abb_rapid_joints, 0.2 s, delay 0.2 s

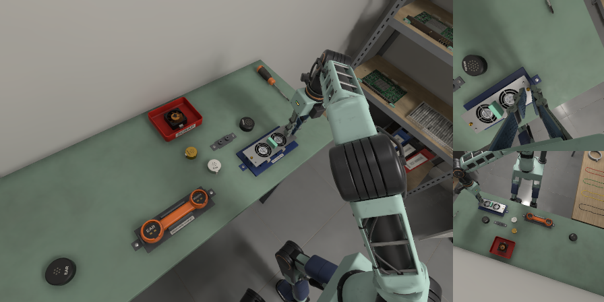R joints -10 46 -66 89 -137 -74 -37, 486 -271 56, 0 1 -100, -41 -91 -1, 14. Torso joints 254. Base. Camera 366 335 722, 27 -47 -84, -71 -68 15
MoveAbsJ [-10.3,45.8,-65.7,88.6,-136.8,-74.1,-37.0], vmax, fine, tool0;
g_MoveTo 13.8;
Set_torso [253.5];
Set_base [0.0,0.0,0.0];

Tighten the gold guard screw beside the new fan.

MoveAbsJ [-4.2,39.7,-53.6,88.0,-146.3,-69.4,-86.1], vmax, fine, tool0;
